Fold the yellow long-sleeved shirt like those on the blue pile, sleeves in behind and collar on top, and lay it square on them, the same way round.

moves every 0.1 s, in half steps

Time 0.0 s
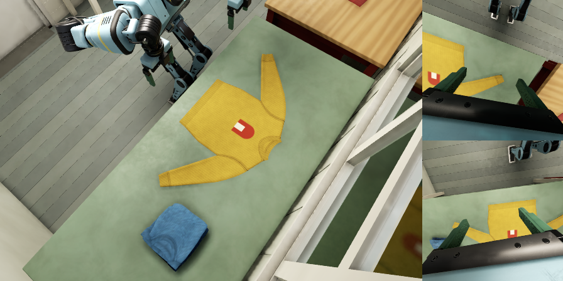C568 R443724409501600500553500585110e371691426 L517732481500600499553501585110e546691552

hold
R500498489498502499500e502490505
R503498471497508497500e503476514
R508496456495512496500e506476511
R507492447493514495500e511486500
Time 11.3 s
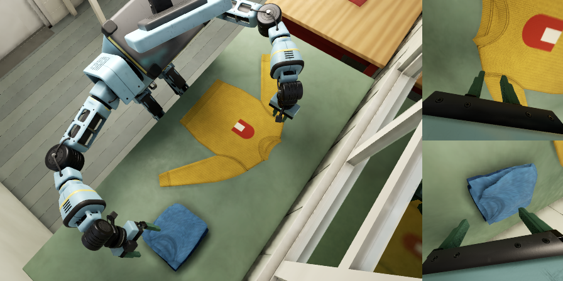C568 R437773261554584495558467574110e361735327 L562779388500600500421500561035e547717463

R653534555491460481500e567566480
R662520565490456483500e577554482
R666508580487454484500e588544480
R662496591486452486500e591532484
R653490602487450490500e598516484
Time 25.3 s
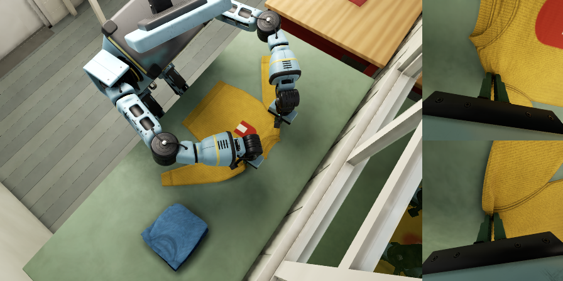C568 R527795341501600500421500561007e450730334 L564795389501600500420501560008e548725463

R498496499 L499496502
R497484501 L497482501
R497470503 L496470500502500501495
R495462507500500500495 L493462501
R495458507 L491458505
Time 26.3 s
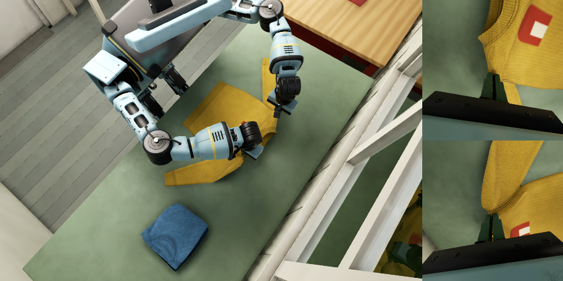C568 R523775345500600500421500561004e447720333 L559775392499600500420499560004e548714467

R481450514 L481450514
R478448517 L479448515
R475448520 L475448518
R475448520 L474448522
R475448520e484470496 L474450522
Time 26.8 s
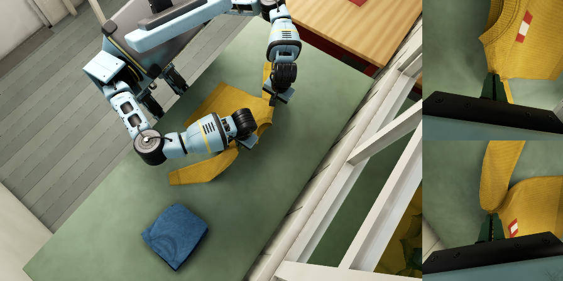C568 R517761350500600500421500561004e442714330 L553761397500600500420499560004e549706473

R472450521e480466496 L472450521
R472452521 L473450519e495468517
R470456520 L474456522
R474452522500498500500 L475450520
R474456522 L472458521
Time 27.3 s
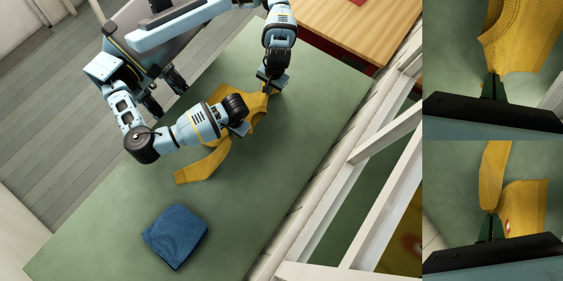C568 R509748356500600500420500560004e438706329 L545747403499600500420500560004e548698479

R475458520 L472458521
R473462517 L475460520
R475464520 L475464518
R475466518 L475466518
R477470519 L478468517
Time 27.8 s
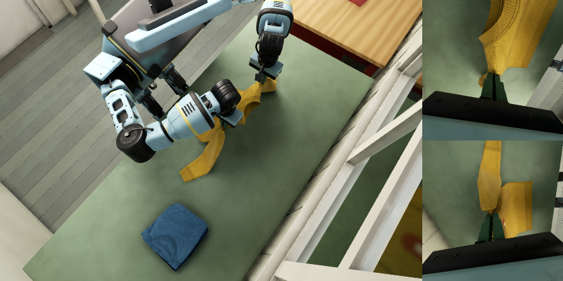C568 R502737361500600500420500560004e434702329 L538737408499600500420499561004e547693484

R479472515 L480472518
R481474514 L480476516
R484480513 L483480510
R491490507 L491488507
R497496501
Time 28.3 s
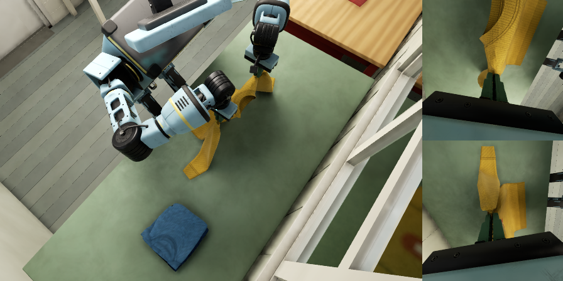C568 R498732364500600500420500560004e432699329 L534732411499600500420499561004e546689486

Re499494502
hold
hold
hold
hold
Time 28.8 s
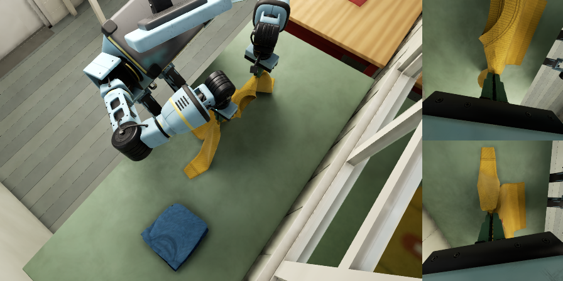C568 R498732364500600500420500560004e432698329 L534732411499600500420499561004e546689486

R500496500 L500496500
R500486500e510510498 L500486500501500498500e503500497
R500472500e514512497 L498472499e507498494
R500462500e513498499 L498462499e505490493
R497452501498500499500e512488503 L500452500498500499500e502482494
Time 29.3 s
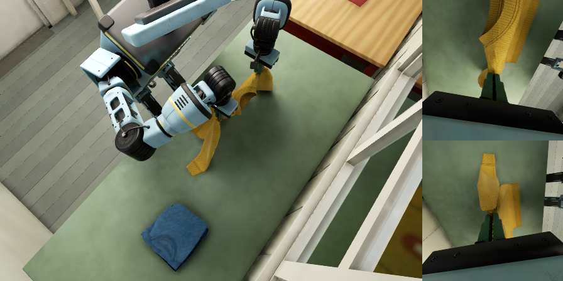C568 R498725364500600500420500560004e434699329 L534725411500600500420500561004e547688485

R499444502e510480506 L500444500e500476496
R500448500e510476508 L499448502e496472494
R500462500e504478506 L500462500e497474497
R498466499e500476504 L500464500501500498500e496472498
R500458500499500497500e500470506 L498458499e494466498
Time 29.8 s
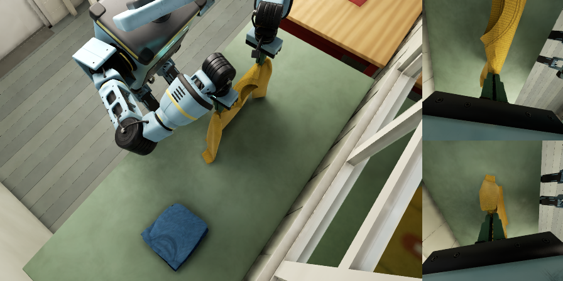C568 R498713364500600499420501560004e436692331 L534713411501600500420501561004e546681484

R499456502e499466508 L497456501e494464500
R499452502e498460510 L499452502e490460502
R500462500e498464510 L500462500e490464502
R500464500e496468509 L500466500e491470501
R500464500e495468511 L500466500498500499500e490470502
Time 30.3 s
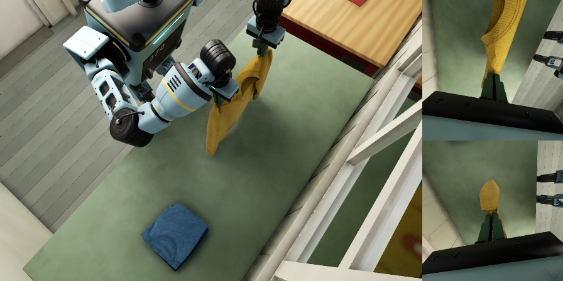C568 R497700364501600499420502560004e435683334 L534700411501600500420501560004e544671484

R500464500e492462514 L500464500e488466504
R500460500e489456517 L500458500e482460501
R500464500e490460520 L500464500e478464500
R501474498e489464521 L501476498502500501500e478470502
R503488497501500503500e488474519 L503488497e479480498
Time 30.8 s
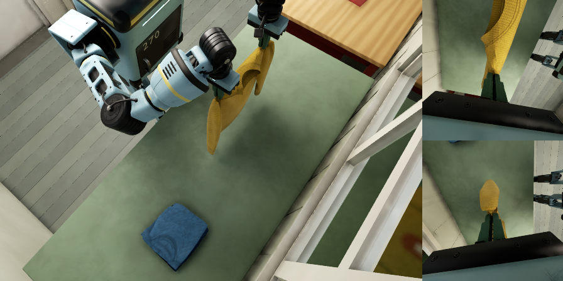C568 R497691364501600499420502560004e433672339 L533691411501600500420501560004e539661485

R503504497 L503504497503500503500e491500496
R503510499501502503500 L503510499e500510496
hold
hold
hold
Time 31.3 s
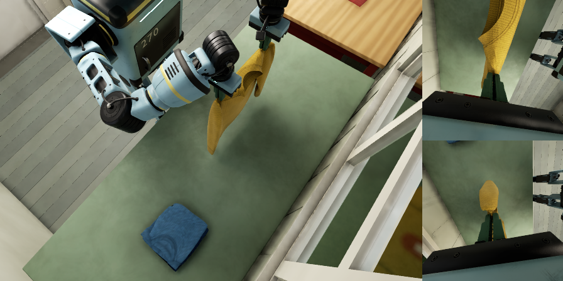C568 R498693364499600500421500561004e432671340 L534692411499600501420499560004e538662484

L499496502
hold
hold
hold
hold
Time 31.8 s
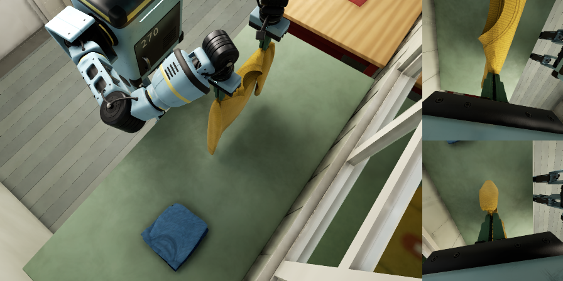C568 R498692364499600500421500561004e432671340 L534692411499600501420499560004e538662484

R500498500
hold
hold
hold
hold
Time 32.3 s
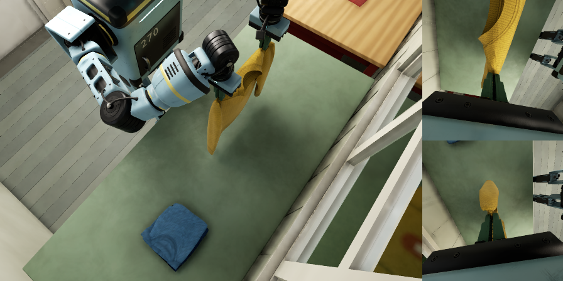C568 R498693364499600500421500561004e432671340 L534692411499600501420499560004e538662484

hold
hold
hold
hold
hold
hold
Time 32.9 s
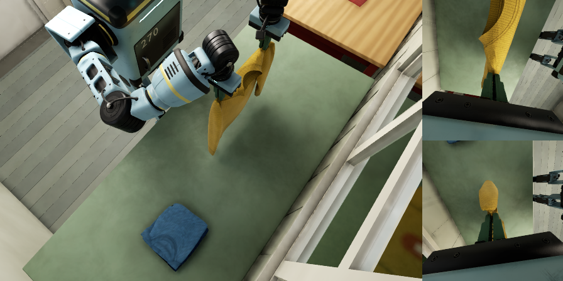C568 R498692364499600500421500561004e432671340 L534692411499600501420499560004e538662484

hold
hold
hold
hold
hold
hold
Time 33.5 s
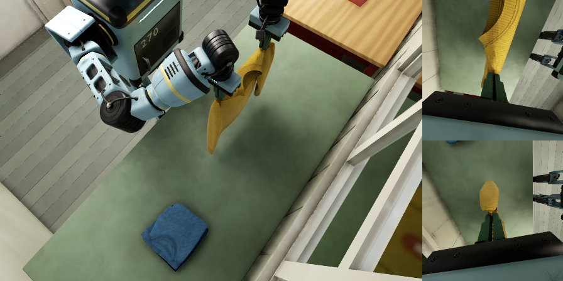C568 R498692364499600500421500561004e432671340 L534692411499600501420499560004e538662484

R493498501501504498500 L500500496498506499500
R487498501501508498500e484492491 L502500490498510499500e496492498
R484498502500510500500e482486492 L501500487498512499500e494486498
R483498504500512500500e483486493 L502500486497512501500e495488496
R483500504500514500500e483488493 L504500486497512501500e496490494
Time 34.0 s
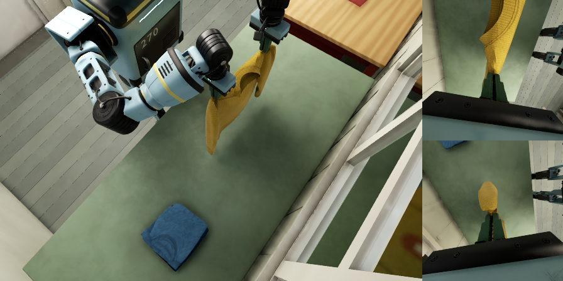C568 R494692365500600500426501568004e429669338 L535692408499600499426500568004e537660483

R483500504499514502500e483488493 L504500486497514501500e494490493
R482500506499514502500e483486495 L502498484497514501500e492490492
R482500506500514500500e483486495 L502500484497514501500e493492491
R481500505500514500500e481486494 L502500484497516501500e494496489
R482500508499516502500e483484495 L502500484497516501500
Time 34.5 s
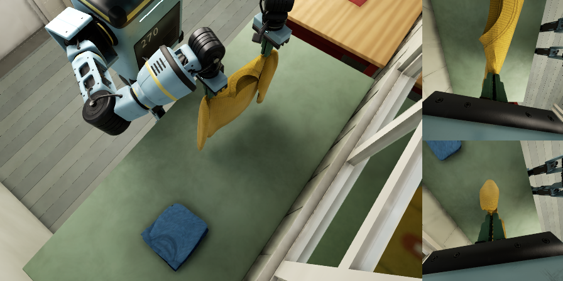C568 R490692366500600499435501576004e424665337 L535692404498600497436501577004e535658480

R482500508499516502500e484484496 L501500481497516501500
R482500508499516502500e484488496 L501500481497516501500
R481498509498518499500e484484498 L502498479496516500500
R481500509498518499500e483480499 L502500479496518500500
R483502510499518502500e482476501 L500502478496518500500
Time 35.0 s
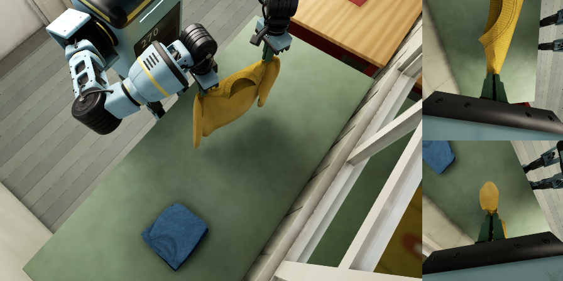C568 R484693369499600498450502586004e419661336 L536692398496600494450503587003e533659476

R483500510499518502500e481472503 L500500478496518500500
R483500510499518502500e481472503 L500502478497518501500
R482502512499518502500e487482501 L501502477497518501500
R484502513498520499500e491490501 L499500476496520500500
R484500513498520499500e491490501 L497500475494520500500
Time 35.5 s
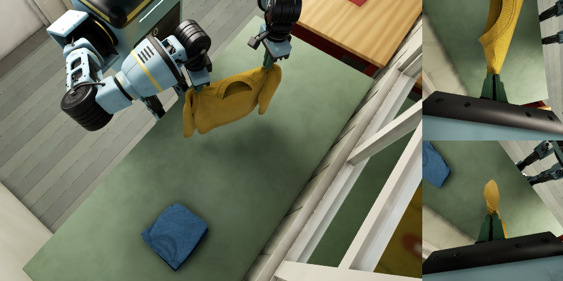C568 R480693372498600496466503594004e415655336 L536693392494599491466506594003e531660471

R486498514497520501500 L497500475496520500500
R486502514499520502500 L497504475496520500500
R488500514499520502500 L497500475494520500500
R487502516497520501500 L495502474494520500500
R489502517497520501500 L496502472496520500500
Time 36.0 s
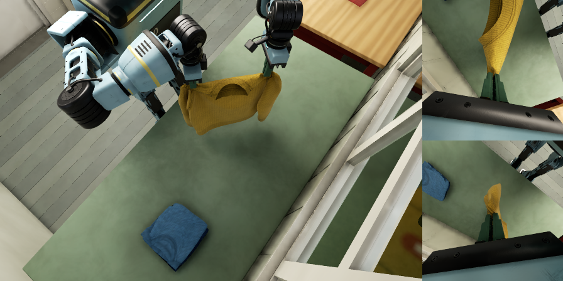C568 R476694376497600495485504599004e414653337 L535693384491599488485511598003e528661465

R489502517497522501500 L496502472496522500500
R491502518497522501500 L494502472494522500500
R492502518498522499500 L493502471492522499500
R492502520496526500500 L491502470492524499500
R491502522496528500500 L490502468491526501500
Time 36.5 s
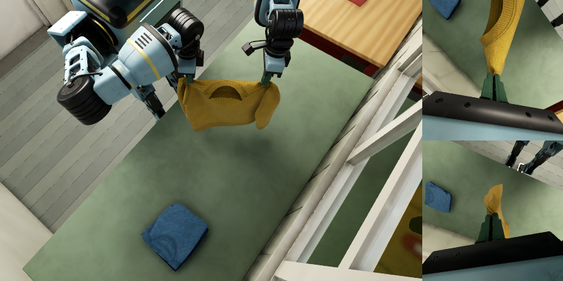C568 R474694381495600493508508599004e415650338 L533694376488598484507517598003e523662458

R495502524496528500500 L488502467491528501500
R496504524496528500500 L484504465490530498500
R499504523496530500500 L484504465490530498500
R499506523496530500500e512478518 L484504465490528498500
R501506524496528500500e512478518 L481506466490528498500
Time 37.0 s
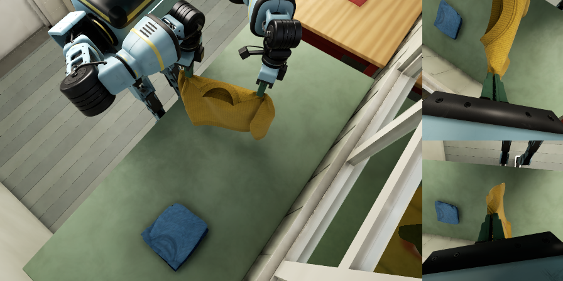C568 R473696388493599490535512593004e418646342 L528695367484596478533526591003e516664450

R503506523494528500500 L481506468488528497500
R505506519494526500500 L482506471488524497500
R506506518496524500500 L483506473490522498500
R505508515496522500500 L485508479492520499500
R504508512496518498500 L484508480494516498500
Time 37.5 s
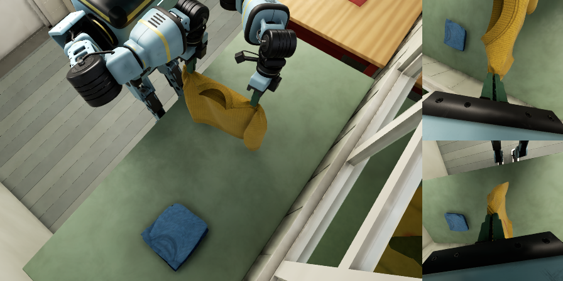C568 R474697392490599487554516583004e423642346 L524697360481595474551532579003e510665445

R502508510498512499500 L488510486494512498500
R501510507498508499500 L493510491496510498500
R506514507 L501512498
R508516508500502500500 L504516506
R511520515 L513522516
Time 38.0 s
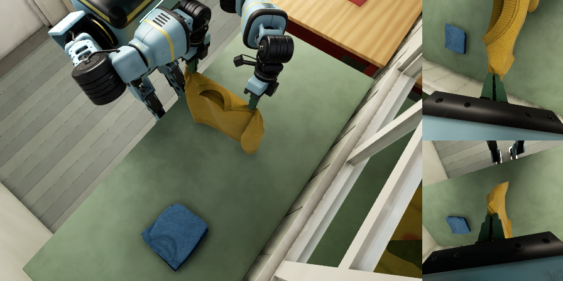C568 R476701395490599486560517578004e426643348 L523701359480594473557534575003e510667445

R518526525 L518526525
R524532531 L524532531
R528534537 L528536537
R531536541500500500500 L531536541
R531538541e549524527 L532536543
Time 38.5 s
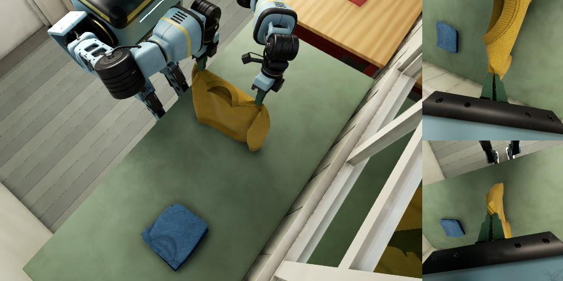C568 R483711404490599486559517579004e437646354 L530710369480594473557534575003e524674456

R531538541 L532540543
R531538541 L531538539
R528534537 L529532536
R525534534 L525534534
R523530533 L524534531
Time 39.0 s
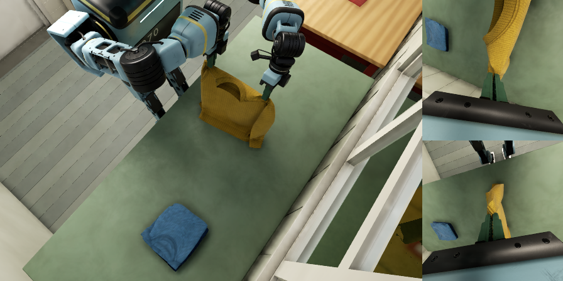C568 R491721415490598486559517579004e448652362 L538720379480594473557534575003e534680468

R522530531 L524530531
R523530529 L522530531
R521530528 L521530528
R521528528 L522528526
R521528528 L522528526
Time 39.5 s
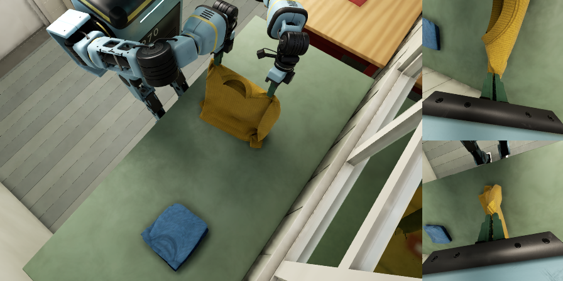C568 R496728422490598486559517579004e456658370 L544728386480594473557534575003e538685476

R519528527e520514530 L519528527
R520526525e518512529 L520526525
R520526525 L520526525
R518528525 L518528525
R518524525 L519522523
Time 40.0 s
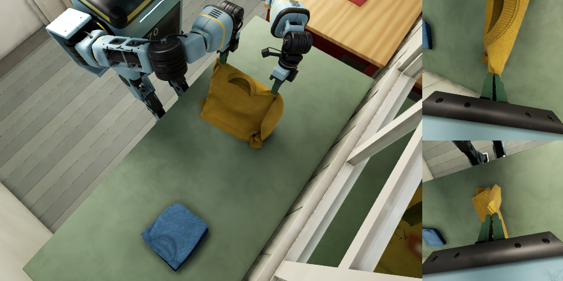C568 R502736430490599486559517579004e462662377 L549736394480594473557534575003e541689483

R516522524 L519524523
R517522522 L517524522
R518522520 L515522521
R515522521 L516522520
R513522521 L516520520
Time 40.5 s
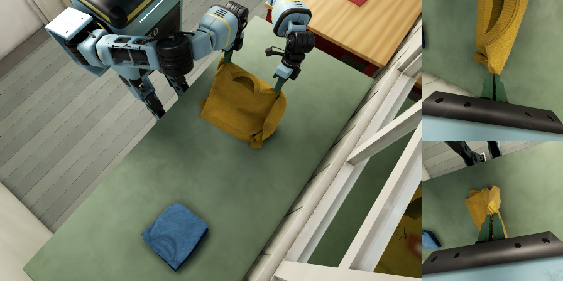C568 R507743436490599486559517579004e466668385 L554742400480594473557534575003e542693488

R514520519 L514520519
R513516516 L512518518
R507510509 L507510509
L502502501
R500500500
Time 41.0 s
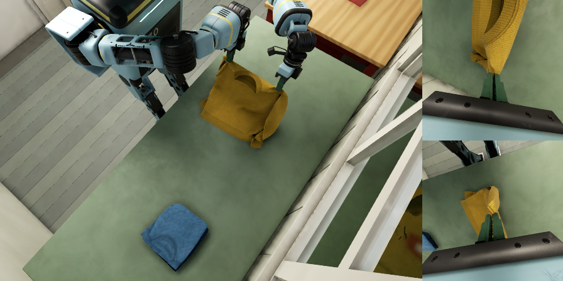C568 R509746439490599486559517579004e467671389 L556745403480594473557534575003e543694491

L500500500
hold
R500500500
hold
R499500497 L499500497 B500501500
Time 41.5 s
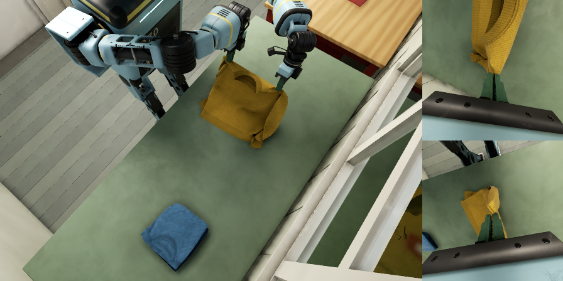C568 R509746439490599486559517579004e467671389 L556746403480594473557534575003e543694491

R497500497 L497500497 B500502500
R496500494 L496500494 B500504500
R494500493 L494500493 B500505500
R492500492 L495498491 B500506500
R491500490 L494498489 B500506500
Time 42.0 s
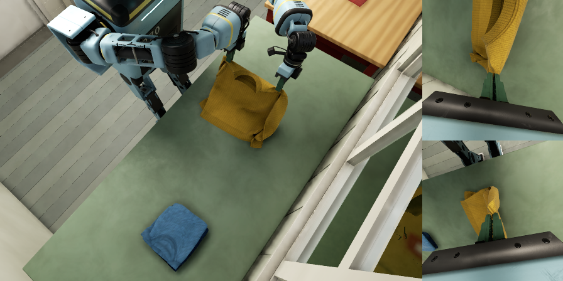C568 R509746439491599486559517579004e468670388 L556745403480594473557534575003e543694491

R493498486 L490500487 B500507499
R491500485 L490500487 B500509499
R489500485 L489500485 B500510500
R486500486 L489500485 B500511500
R485500483 L488500482 B500511500
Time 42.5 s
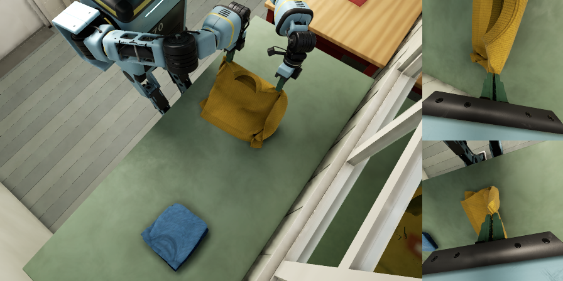C568 R509746439490599486559517579004e469669387 L556745403480594473557534575003e546694492

R486500481 L486500481 B500512500
R485500479 L485500479 B500513500
R485500479 L485500479 B500514499
R483500478 L485500479 B500514499
R482498475499500502500 L483500478 B500515499
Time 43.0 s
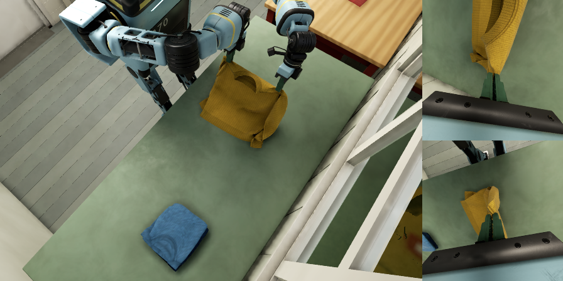C568 R509746438490599486560517579004e470668387 L556746403480594473557534575003e548694492

R482498475 L482500475 B500516500
R481500477 L480500475 B500516500
R479500476 L481500477 B500516500
R481500473 L482498475 B500516499
R481500473 L481498473 B500517499
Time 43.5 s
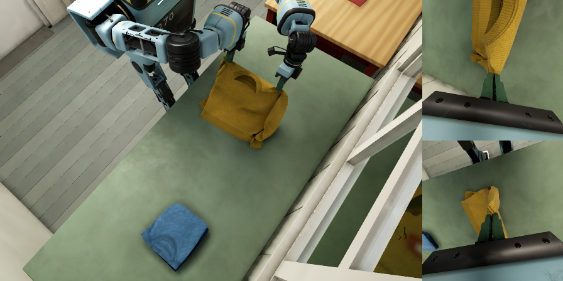C568 R509746438490598486560518578004e472667387 L556745403480594473557534575003e551694493

R480500475 L481500473 B500517499
R480500475 L482500475 B500517500
R480500475 L482500475498498499500 B500516500
R480500475 L480500475 B500516500
R480500475 L480500475 B500516499
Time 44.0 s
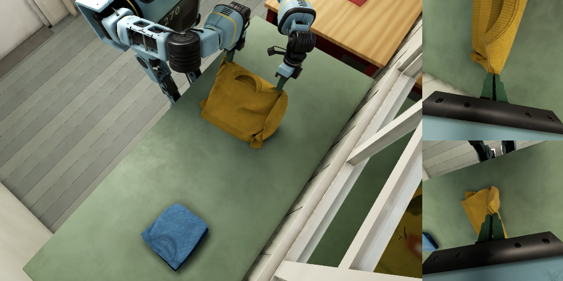C568 R509746438490598486560517578004e472666387 L556745403480594472557534575003e553694494

R480500475 L480500475 B500516499
R482500475500498500500e479490478 L484500476 B500516499
R482500475e480490481 L482500475 B500516500
R483498478 L484500476 B500515500
R483500478 L483500478 B500514500
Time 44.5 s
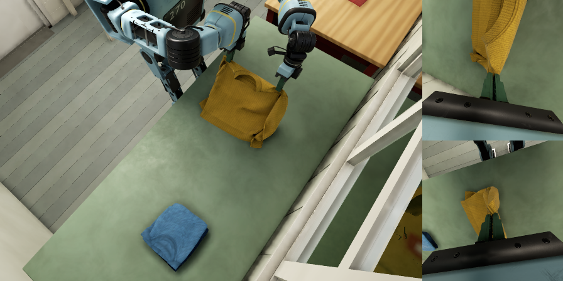C568 R509746439490598486559517579004e472665388 L556746403480594473557534575003e553694494

R484500476 L483498478 B500514499
R485500479 L485498479 B500513499
R486500481 L486500481 B500512500
R485500483 L488500482 B500511500
R487500484 L490500483 B500511500
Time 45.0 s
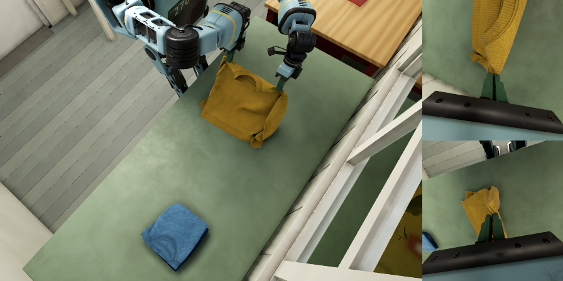C568 R509746438490598486559517579004e471665389 L556746403480594473557534575003e553693494

R489500485 L489500485 B500510500
R490500487 L490498487 B500509500
R489500489 L490498487 B500508499
R491500490 L491500490 B500507499
R493500491 L495500491 B500505500
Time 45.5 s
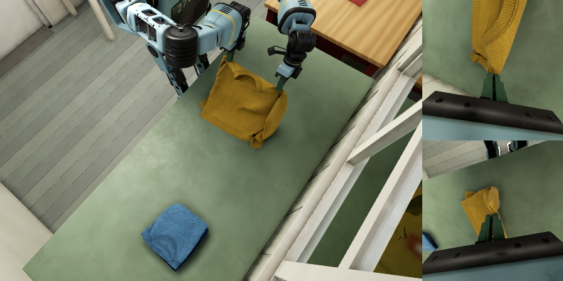C568 R509746439490598486559517579004e470664390 L556745403480594473557534575003e552693494

R495500491 L497500492 B500504500
R496500494 L496500494 B500503500
R497500497 L497500497 B500502500
hold
hold
hold
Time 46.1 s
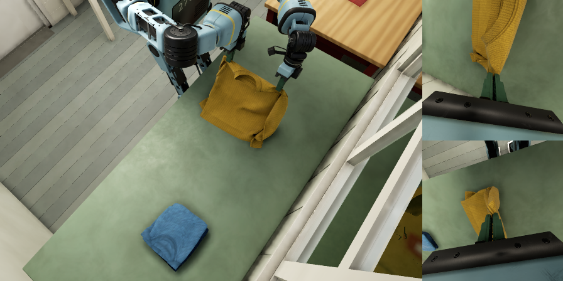C568 R509746439490598486559518579004e470664390 L556745403480594472557534575003e552693494

hold
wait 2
L500500500
hold
Re499518493
Re495544485
